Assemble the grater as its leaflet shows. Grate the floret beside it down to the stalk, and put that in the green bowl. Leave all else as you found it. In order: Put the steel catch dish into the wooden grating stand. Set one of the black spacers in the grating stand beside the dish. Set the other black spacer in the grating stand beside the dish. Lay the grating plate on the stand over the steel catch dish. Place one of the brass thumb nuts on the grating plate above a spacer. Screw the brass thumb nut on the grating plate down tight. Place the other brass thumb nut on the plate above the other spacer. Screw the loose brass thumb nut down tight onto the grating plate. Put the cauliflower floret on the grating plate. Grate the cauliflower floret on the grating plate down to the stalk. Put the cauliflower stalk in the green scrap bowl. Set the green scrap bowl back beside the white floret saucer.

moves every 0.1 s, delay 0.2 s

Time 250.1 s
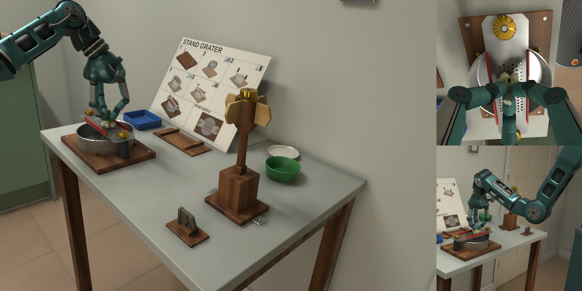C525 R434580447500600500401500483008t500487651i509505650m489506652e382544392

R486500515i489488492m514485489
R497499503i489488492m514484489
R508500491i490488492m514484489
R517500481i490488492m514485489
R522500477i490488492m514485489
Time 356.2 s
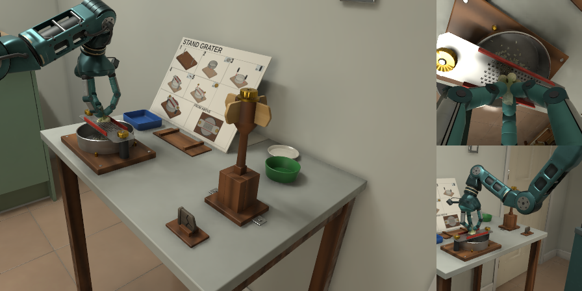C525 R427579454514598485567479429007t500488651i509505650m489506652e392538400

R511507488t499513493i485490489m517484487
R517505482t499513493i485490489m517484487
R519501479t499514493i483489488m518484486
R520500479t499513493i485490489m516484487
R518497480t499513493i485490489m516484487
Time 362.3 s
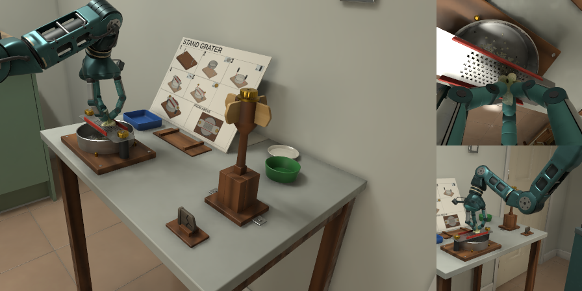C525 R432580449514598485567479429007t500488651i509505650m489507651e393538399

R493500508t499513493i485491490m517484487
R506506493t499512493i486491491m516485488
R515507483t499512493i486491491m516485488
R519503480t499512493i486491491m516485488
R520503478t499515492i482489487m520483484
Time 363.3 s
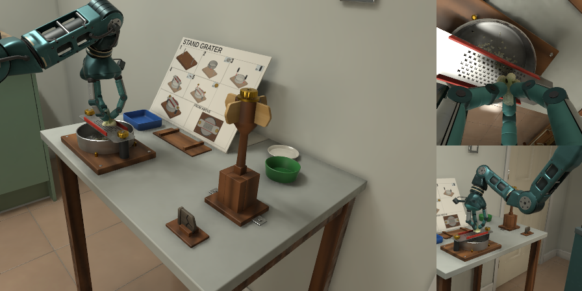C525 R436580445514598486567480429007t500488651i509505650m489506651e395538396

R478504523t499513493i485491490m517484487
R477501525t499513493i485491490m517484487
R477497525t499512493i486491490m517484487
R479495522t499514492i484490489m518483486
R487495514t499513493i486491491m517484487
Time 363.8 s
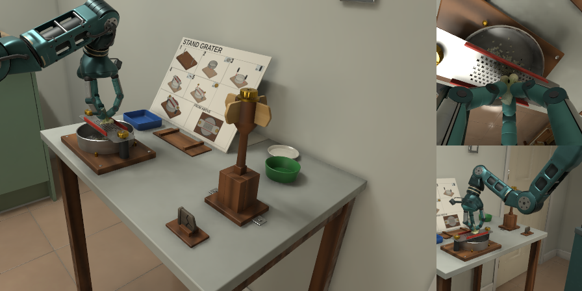C525 R431580450514598485567479429007t500488651i509505650m489507651e393538399

Rt499512494i487492492m516485488
Rt499512494i487492492m515485488
Rt499512494i487492492m515485489
Rt499512494i488492492m515485489
Rt499512494m515485489
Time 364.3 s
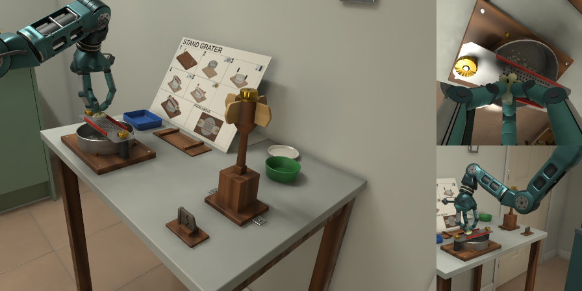C525 R425579457514598485567479429008t500488651i509505650m489507651e391537402

R503502497t499511494m515485489
R508507492t499511494i488493493m514485489
R513509486t499511494i489493493m514485489
R517505481t499511494m514486489
R519503478t499512494i487492492m515485489
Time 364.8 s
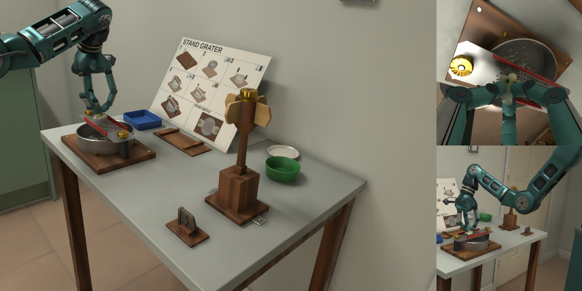C525 R427580455514598485567479429008t500487651i509505650m489507652e392538400

R520504477t499515492i483490488m519483485
R519501478t499518490i479487484m523481481
R517497481t499519489i478487483m524480479
R509497491t499518490m525480479
R494501507t499517491i480488486m522481482
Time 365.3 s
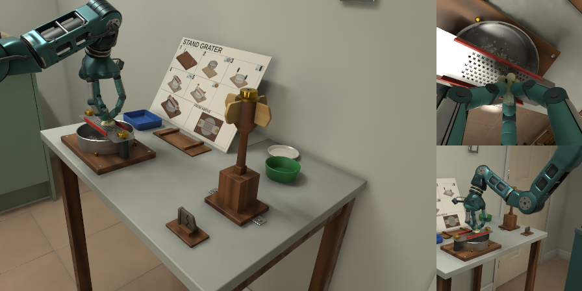C525 R435580446514598486568480429007t500488651i509505650m489507652e394538396

R482504519t499516491i482489487m521482483
R476504524t499513494i485491491m517484487
R476499525t499513493i486492491m517484487
R478494524t499513493m517484487
R486497515t499515492i484491490m519483486
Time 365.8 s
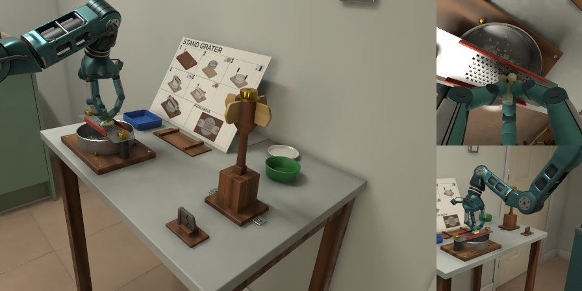C525 R430580451514598485567479429007t500488651i509505650m489507651e392538399

R500504501t499513493i486492491m516484488
R511507488t499512494i488493493m515485489
R517505481t499511494m515485489
R519503478t499512493i487493492m516485488
R521504476499500500500t499512493i484491489m518483486
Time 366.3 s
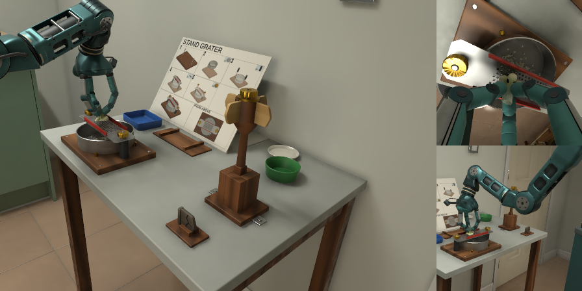C525 R428580453514598486568480429008t500488651i509505650m489507652e392538399

R520501479t499515492i482490488m520482484
R518497481t499518490i479488484m524480480
R508497491t499520489i477487483m526480479
R494502506t499517490i479488485m523481481
R482505519t499513493i485491490m518484486
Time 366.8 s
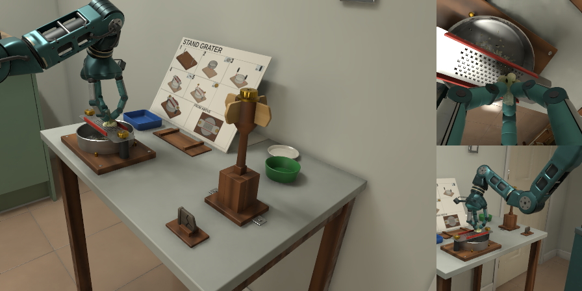C525 R437579444514598485567480429007t500488651i509505650m489506651e396538396

R477503524t499513493m517484486
R477498525t499513494m517484487
R477496524t499515492i483490489m520483485
R486497515t499514492i485491490m518483486
R500503501t499513493i486492491m517484487
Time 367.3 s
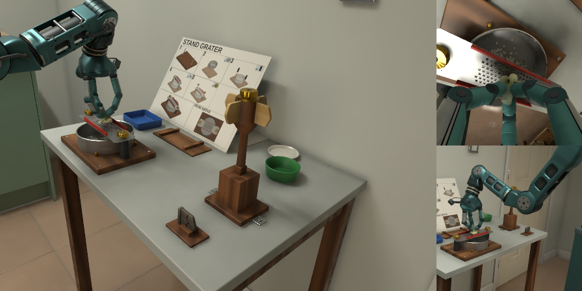C525 R428580453514598485568479429007t500488651i509505650m489507651e392538401

R511507488t499512494i487493492m516485488
R517505481t499512494m516485488
R519503478t499513493i486492491m517484487
R521504476t499513493i483490488m519483485
R520502478t499516491i481489486m522482483
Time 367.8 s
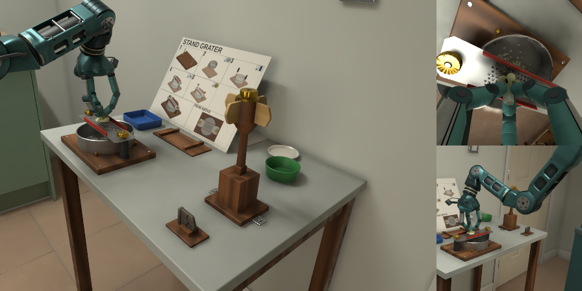C525 R429580452514598486568480429008t500488651i509505650m489507652e392538399

R518497481t499517491i479488485m523481481
R509498490t499518490i478488484m525480480
R495500507t499513493i484491490m518483486
R481504519t499512494i486492491m516485488
R476503524t499512494m516484488
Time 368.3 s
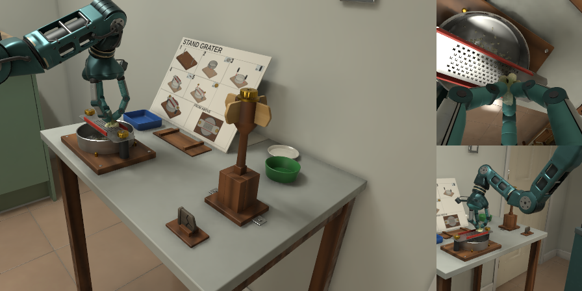C525 R438579443514598485568480429007t500488651i509505650m489506651e396538396

R476499525t499512494m516484488
R478494524t499512494i487493492m516485488
R486498515t499514492i485492490m518484486
R500504501t499511494i488494493m515485489
R511508488t499511494m515485489
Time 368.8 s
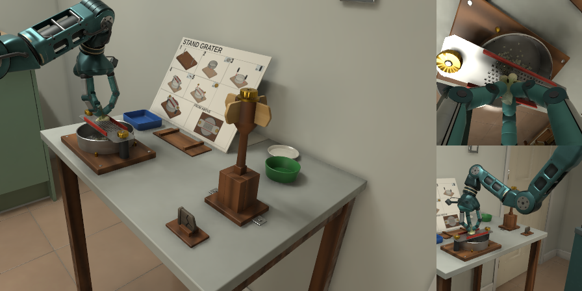C525 R427579454514598485567479429008t500487651i509505650m489507652e392538401

R517505481t499511494m515485489
R520503478t499512494i487493492m516485488
R521504477t499515492i482490488m520483484
R520502478t499517490i479489485m523481481
R518497480t499518490i478488483m525480479
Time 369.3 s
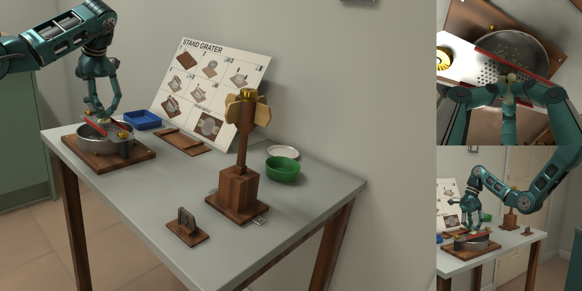C525 R431580450514598486568480429008t500488651i509505650m489507652e393538398

R509497489t499518490i477487483m525480479
R495502506t499519489m526480478
R482505519t499514493i483491489m519483485
R476503525t499513493i485492490m518484486
R476498525t499513493i485492490m518484486
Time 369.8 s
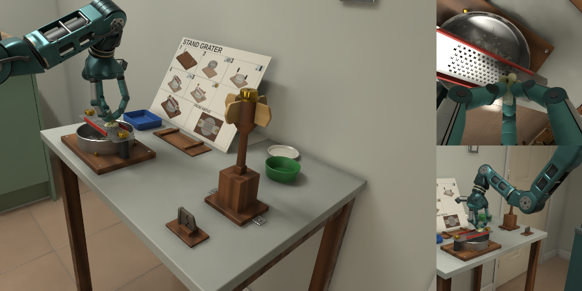C525 R435580446514598485568480429007t500488651i509505650m489506651e394538397

R477495524t499515491i483491488m520483484
R483495518t499517490i481490486m522481482
R492496509t499512493i486493491m517484487
Rt499512493i486493491m517484487
Rt499512493i485492491m517484487
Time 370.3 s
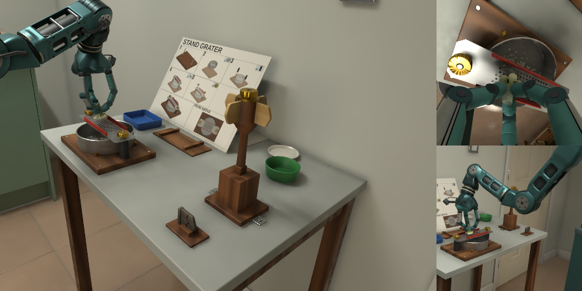C525 R425579456514598485568479429007t500488651i509505650m489506651e391537401

Rt499513493m518484486
Rt499514493i484492490m518484486
R501501500t499513493i484492490m518484486
R505505495t499513493i484492490m518484486
R511509489t499513493i485492490m518484486
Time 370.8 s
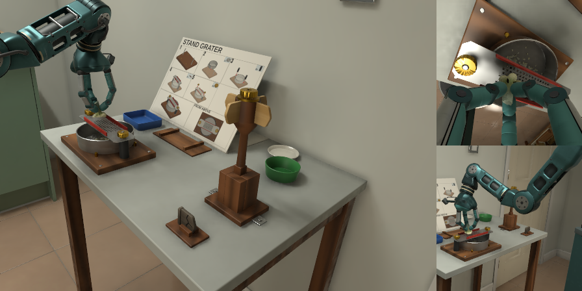C525 R425579456514598485568479429007t500488651i509505650m489506651e391537402

R516508483t499513493m518484486
R518503480t499513493m517484486
R519503477t499514492i483491489m519483485
R520503477t499516491i480489486m522481482
R519499479t499518490i477488484m525480479
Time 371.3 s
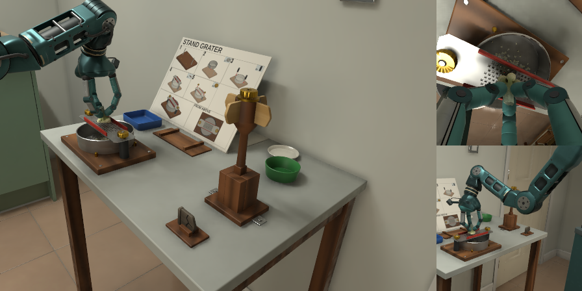C525 R431580450514598486568480429007t500488650i509505650m489507651e393538398

R515496484t499520489i476487482m526480477
R502499499t499520489i476487482m526480477
R487504514t499520488i476487482m526480477
R477505523t499514492i482491488m520483484
R476501525t499513493i484492490m517484487
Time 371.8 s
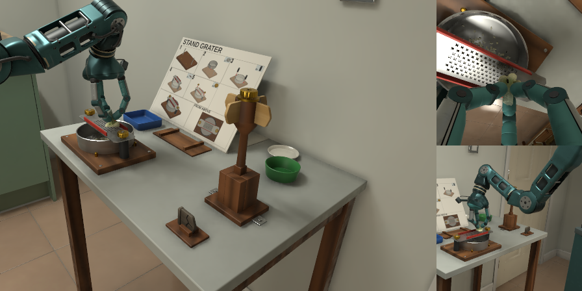C525 R437579444514598486568480429007t500488651i509505650m489506651e396538396

R477496524t499513493i484492490m518484486
R480495521t499515491i482491488m521482483
R493500508t499514492i483491489m519483485
R506506494t499513493i485492490m518484486
R515507483t499513494i485492491m518484487
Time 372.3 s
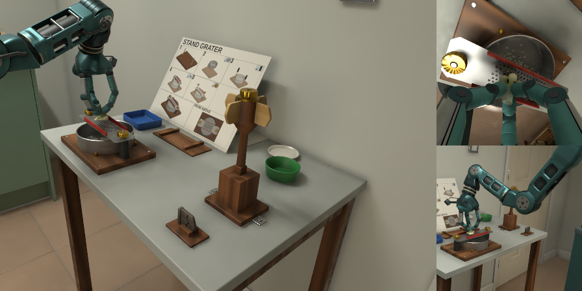C525 R425579456514598485568479429007t500488651i509505650m489506651e391537401

R519503480t499513494i485492491m518484487
R520503477t499515492i482491488m520483484
R521503477t499516491i480489486m523481481
R520499479t499517490i478488484m525480479
R515496484t499517490i478489485m524481480
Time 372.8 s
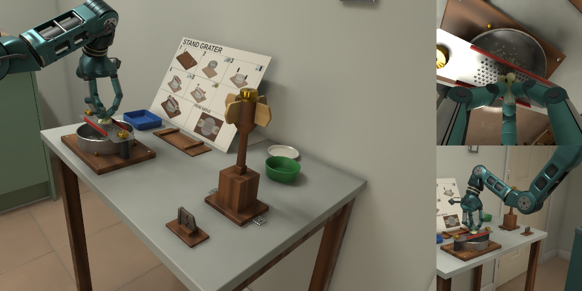C525 R432580449514598486568480429008t500488651i509505650m489507652e393538398

R501499499t499515492i481490487m522482483
R487504513t499517490i479489485m523481481
R478504523t499512494i485493491m517484487
R477501525t499512494i485493491m517484487
R478496524t499512494i485493491m517484487
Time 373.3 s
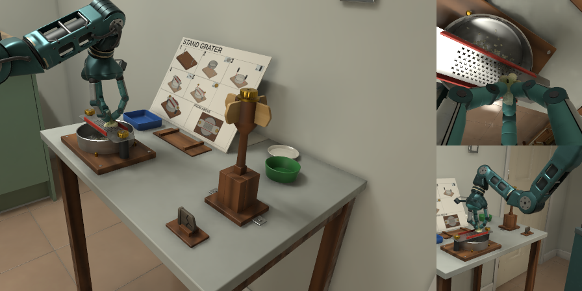C525 R435580446514598485568480429007t500488651i509505650m489506651e395538396

R480495521t499513493i484492490m518484486
R492500508t499512494i486493492m517485488
R506507494t499511494i487494492m516485488
R515507483t499511494i487494492m516485488
R519503480t499511494i487494492m516485488
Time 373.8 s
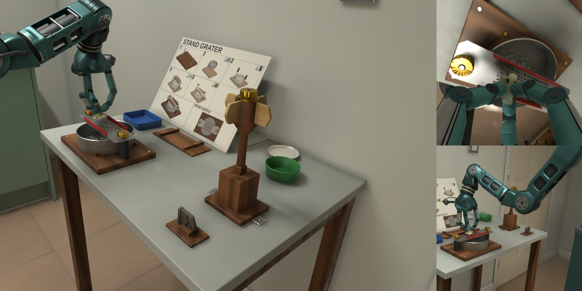C525 R426580455514598485568479429008t500488651i509505650m489506652e391538400

R520503477t499513493i484492490m518484486
R521503477t499516491i480490486m523482482
R519499480t499519489i476488483m526480478
R515496484t499519489i476487482m527480477
R501499498t499519489i476487482m527480477
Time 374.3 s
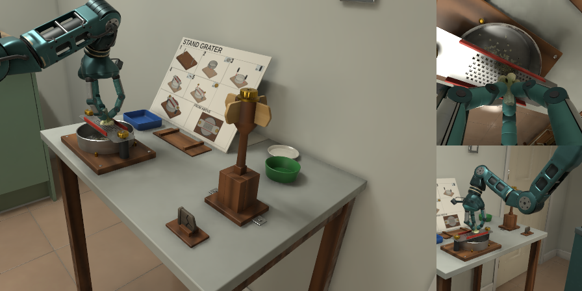C525 R435580446514598486568480429007t500488650i509505650m489506651e395538396

R487504513t499517491i478489485m524481480
R478505523t499513494i484492490m519484486
R477501525t499513494i484492490m519484486
R477496524t499513493i484492490m518484486
R480495521t499515492i482492489m518484486
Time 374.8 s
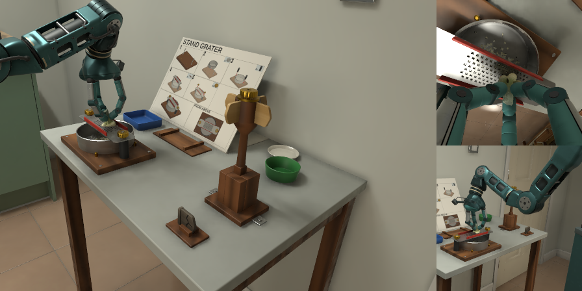C525 R433581448514598485568479429007t500488651i509505650m489506651e394538397

R493500509t499512493i485493491m516485488
R506506494t499510494i487494493m514486490
R515507483t499510494i488495493m514486489
R518503480t499510495i488495493m515486489
R520503478t499512494i484493490m518484486
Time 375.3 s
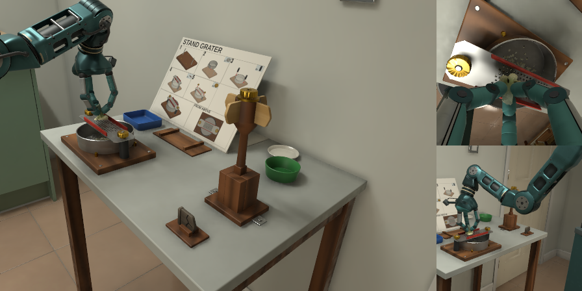C525 R427580455514598485568479429008t500488651i509505650m489506652e391538400

R521503477t499516491i479490485m523482481
R519499480t499519489i476488483m526480478
R515496484t499519489i476488482m526480478
R502499498t499519489i476488482m527480477
R487504512t499519489i476488482m527480477
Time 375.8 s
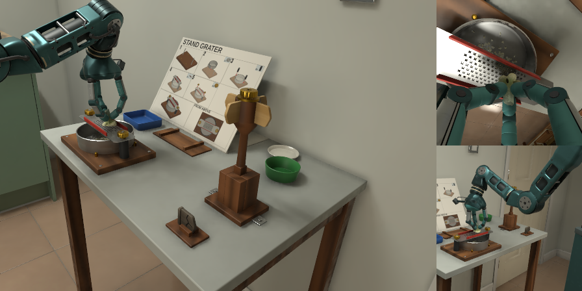C525 R436580445514598486568480429007t500488650i509505650m489506651e395538396

R478505522t499514493i482491488m521483484
R476501525t499513494i483492490m519484486
R477496525t499513494i483492490m519484486
R479494522t499515491i481491488m521483484
R488495514t499513492i483492489m518484486
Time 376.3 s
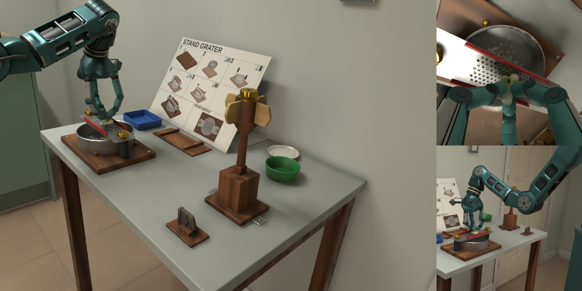C525 R430580450514598485567479429007t500488651i509505650m489506651e393538399

Rt499511494i486494492m514486490
Rt499510494i487494492m516486488
Rt499511495i486494492m516485488
R500500500t499511495i486494492m516485488
Rt499511494i486494491m517485487
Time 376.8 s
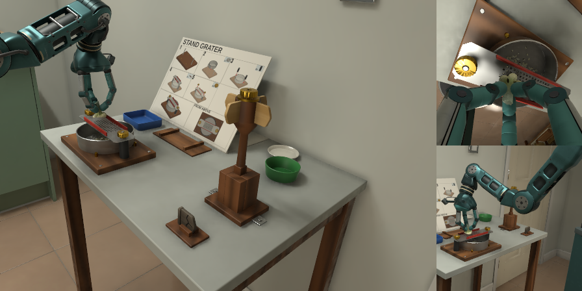C525 R425579456514598485568479429008t500488651i509505650m489506652e391537402

R501500499501502501500t499511494i486494492m516485488
R503499497502506501500t499511494i487494492m516486488
R507498493505514503500t499510495i487495493m516486489
R510497489507522505500t499510495i487495493m515486489
R513497485508529507500t499510495i487495493m515486489
